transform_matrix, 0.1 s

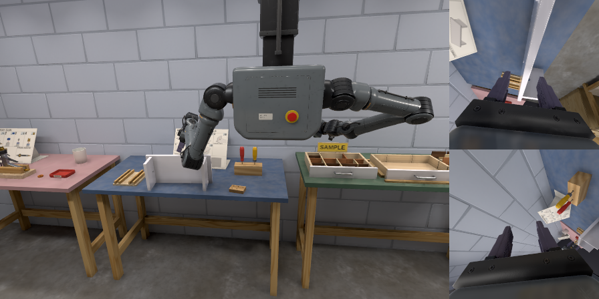R 481 -178 364, 77 61 -18, -47 35 -81, 50. L 414 573 245, 5 43 -90, -99 -6 -8, 56. Base. Camera -1058 20 748, 93 17 -32, 17 -98 -4
right matrix: 0.427 -0.471 0.772 0.481 -0.710 0.355 0.609 -0.178 -0.561 -0.808 -0.183 0.364; gripper: 0.050
left matrix: 0.090 -0.995 0.046 0.414 -0.902 -0.062 0.426 0.573 -0.421 -0.080 -0.903 0.245; gripper: 0.056
base: 0.000 0.000 0.000

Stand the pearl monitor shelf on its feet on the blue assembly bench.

left matrix: 0.098 -0.994 0.042 0.412 -0.902 -0.071 0.427 0.578 -0.421 -0.080 -0.903 0.233
base: 0.000 0.000 0.001
